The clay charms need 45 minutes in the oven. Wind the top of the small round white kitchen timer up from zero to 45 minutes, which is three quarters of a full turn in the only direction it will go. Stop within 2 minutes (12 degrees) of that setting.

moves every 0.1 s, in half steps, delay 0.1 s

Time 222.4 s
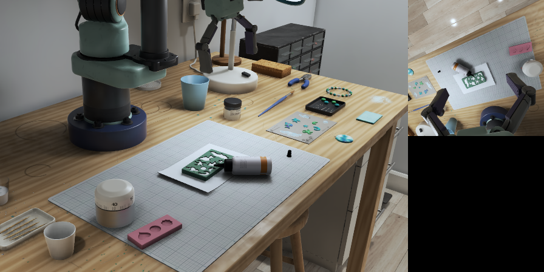C524 R512552437516599500431511429092e446491451

hold
R494502495496486500500
R483506488488464499500
R470514479472438497500
R459518471454414495500
R453522469436400497500e424490532
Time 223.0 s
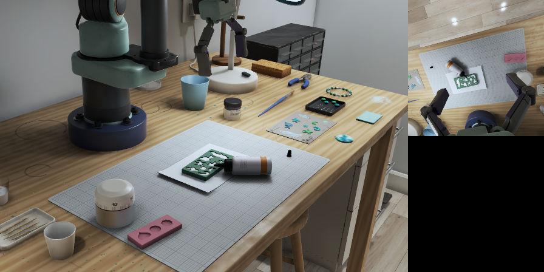C524 R509554434518598495448505415092e443490452

R449524466421392501500e417492537
R449526468412392512500e429494538
R447528470409394526500e444492536
R447528474415394541500e463496526
R444532476425396558500e474500515
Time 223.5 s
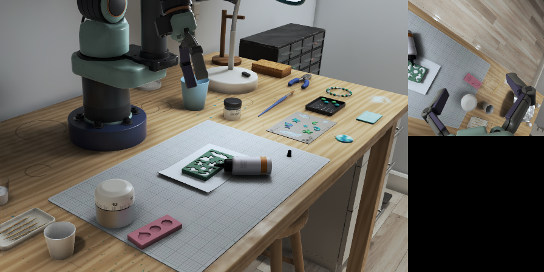C524 R497560427530584455530447421092e427488460

R444534476442394572500e481506504
R444538478455392581500e484510496
R446540480466390587500e483514492
R447542484470390587500e485516490
R449544486478388586500e485518488
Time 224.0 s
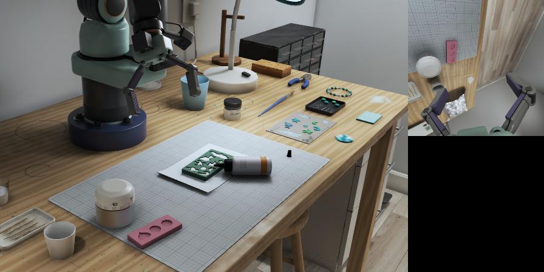C524 R486568422523582447594468492092e423491460

R451544489487384585500e487518487
R453546491499382582500e490520485
R456546493511380578500e496520479
R460548496524378571500e503522474
R462548496533374564500e513522469
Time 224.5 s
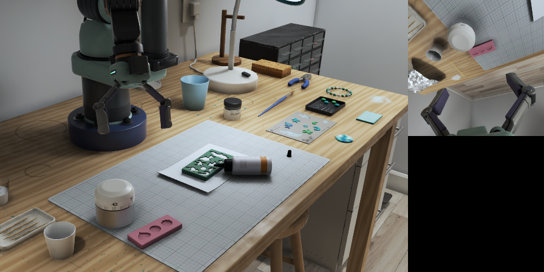C524 R476578421512592463569519570092e421495456

R466548496536370552500e520524466
R468550498538366542500e524524462
R474550499533368530500e524526464
R478548500528374521500e524524466
R486542498519394512500e519520474
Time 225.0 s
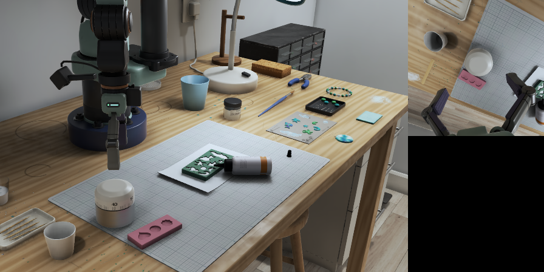C524 R469588420502600495478505597092e425500449

R490532499511418505500e514514481
R496520500504446502500e507508491
R498510500
hold
hold
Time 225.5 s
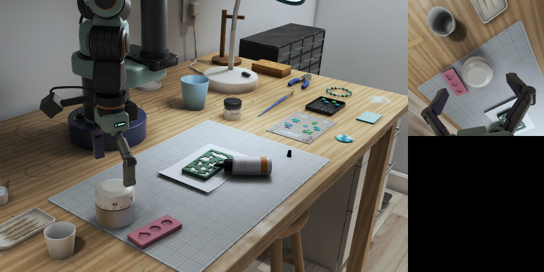C524 R468593420500600500442500581092e427502447

hold
R500518502500500500489
R500536502
R502548504
R502546502
R500534502
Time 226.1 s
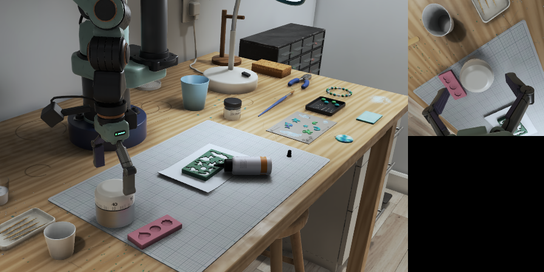C524 R468598420500600500442500581081e427506444

R500522502500500500465
hold
hold
hold
hold
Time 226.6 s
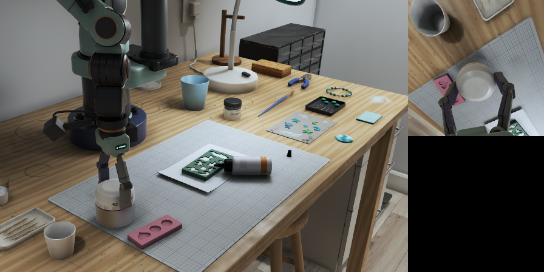C524 R468602421500600500442500581061e427508443

R500506500
R500510500
R500512500
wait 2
R500512500500524500500
R500512500500550500500e493518493
R500512500500584500500e489524493
R500512500500606500500e485528490
R500512500500626500500e487528492
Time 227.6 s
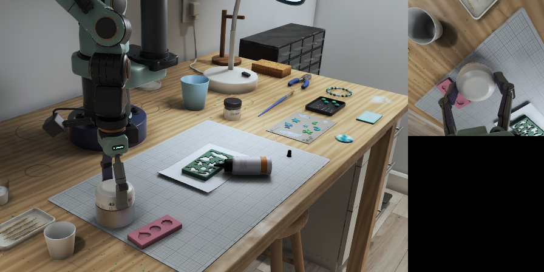C524 R468602421500600500468500595061e426510442

R500512500500636500500e487528492
R500512500500642500500e487528492
R500512500500644500500e487528492
R500512500500644500500e487528492
R500512500500644500500e489528493
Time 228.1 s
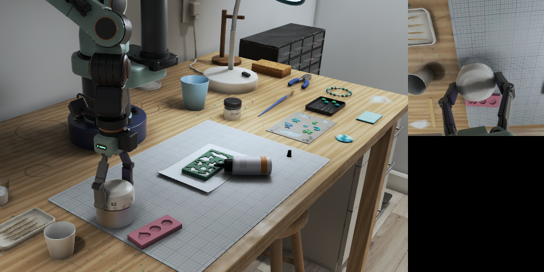C524 R468602421500600500561500579061e423514441

R500512500500644500500e489528493
R500512500500644500500e489528493
R500512500498644500500e489528493
R500512500500644500500e491528493
R500512500500644500500e491528493
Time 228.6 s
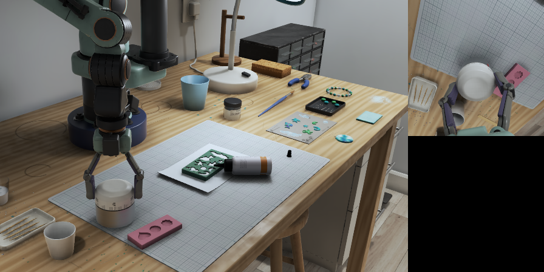C524 R468602421500600500599500488061e421518440

R500512500500644500500e491528493
R500512500500642500500e496516496
R500512500500642500500e500506498
R500512500500644500500e500506498
R500512500500644500500e496516496
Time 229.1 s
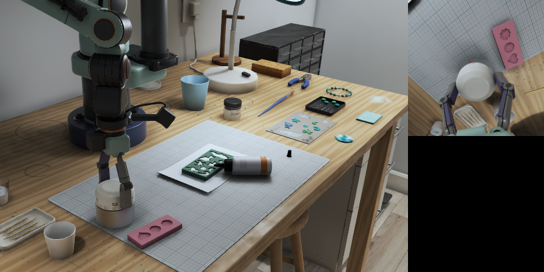C524 R468602421500600500541500409061e420519440

R500512500500644500500e500506498
R500512500500642500500
R500512500500632500500
R500512500500618500500
R500512500500592500500
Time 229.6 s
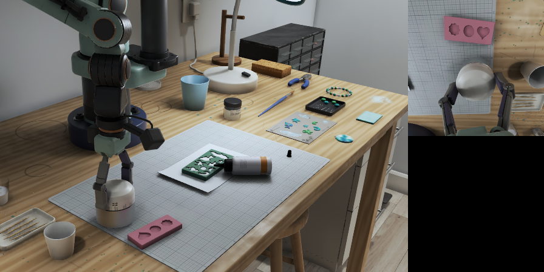C524 R468602421500600500445500417061e420520440

R500512500500566500500
R500512500500538500500
hold
hold
hold
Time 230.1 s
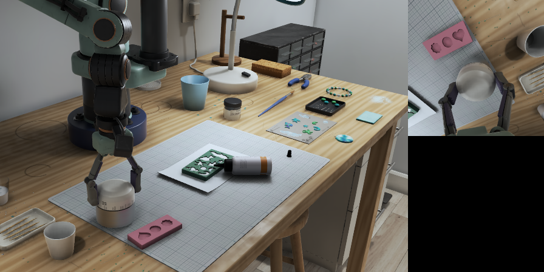C524 R468602421500600500418500443061e420520440

R500506500500500500520
R500500500500500500531
R500482502
R500462500
R500434498492500499500
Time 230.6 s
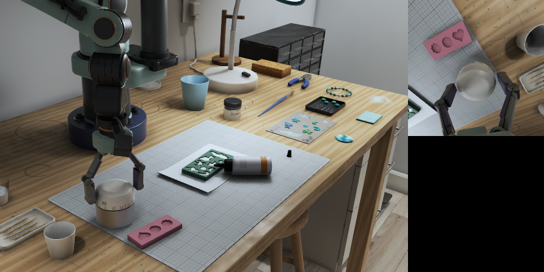C524 R468599421500600500418500443086e420519441

R501418494482500496500
R502410486463500492500
R504412480445500488500
R505424474429500486500
R505438472425500486500e467470547
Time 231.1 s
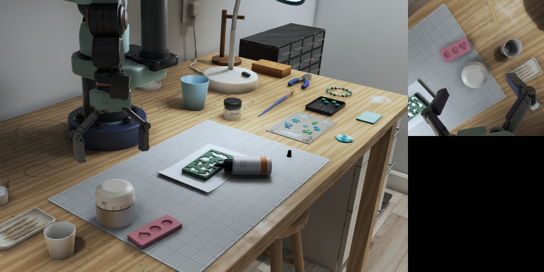C524 R469582418506596472417489445092e415506451

R505456474433500487500
R504470478447500488500
R503482488469500492500
R503492494
hold
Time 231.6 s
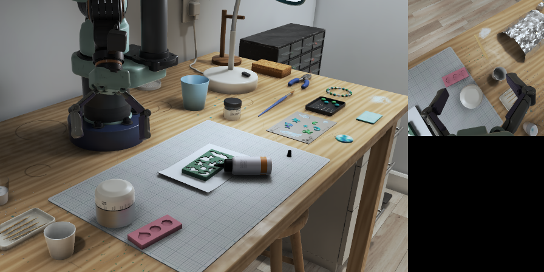C524 R470575414512580441416476451092e412504455

hold
R500500500500500500500
hold
hold
hold
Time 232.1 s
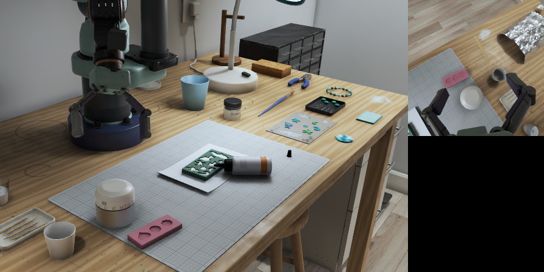C524 R470575414512579441416476451092e412504454

hold
hold
hold
hold
hold
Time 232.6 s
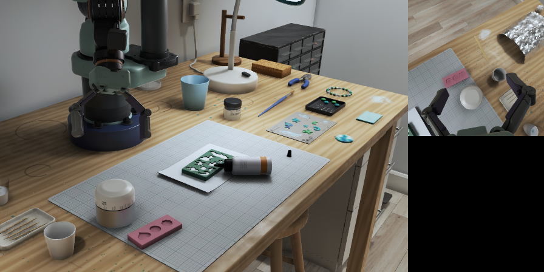C524 R470575414512579441416476451092e412504455

hold
hold
hold
hold
hold
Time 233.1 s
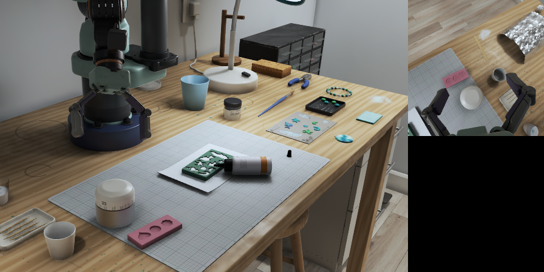C524 R470575414512580441416476451092e412504455

done
